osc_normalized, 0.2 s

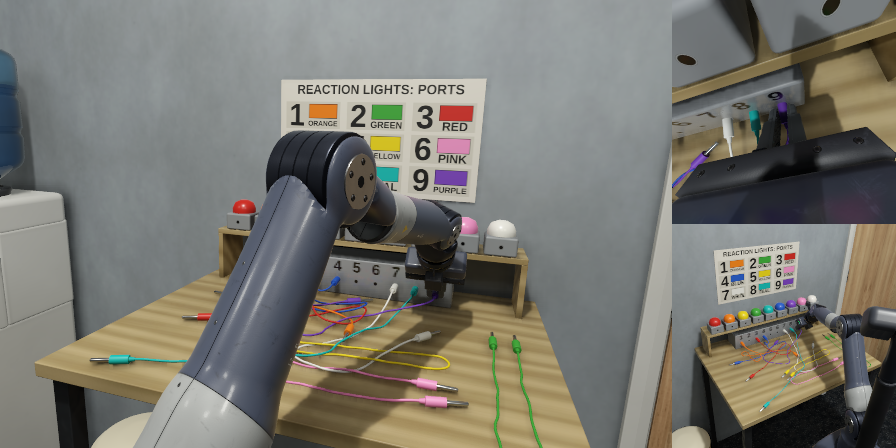R 725 -176 865, 66 0 -75, 0 -100 0, 13. Base. Camera -175 -219 1175, 94 28 -20, 29 -96 3

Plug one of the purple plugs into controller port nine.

[-0.007, 0.003, -0.004, 0.000, 0.000, 0.000, 1.00, 0.000, 0.000, 0.000]
